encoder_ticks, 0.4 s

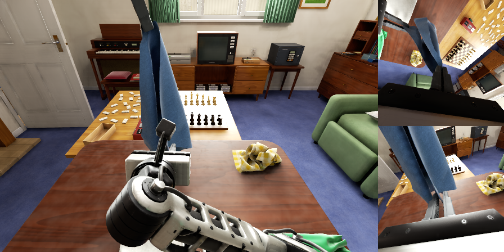R joints 38 -5 -66 115 -33 -106 55, 438 49 1015, 93 -5 -37, -5 -100 0, 11. L joints 140 20 -113 69 125 -80 154, 528 86 1270, 41 -17 -89, 87 37 33, 2. Torso joints 403. Base. Head 0 34. Camera 128 0 1294, 82 0 -57, 0 -100 0
2475,1989,1293,3357,1677,838,2671,11,3645,2278,762,2838,3465,1141,3805,2,403,0,0,2048,2048,2440

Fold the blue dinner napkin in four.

2475,1988,1295,3357,1680,837,2669,4,3646,2278,762,2838,3466,1141,3806,4,403,0,0,2048,2048,2440
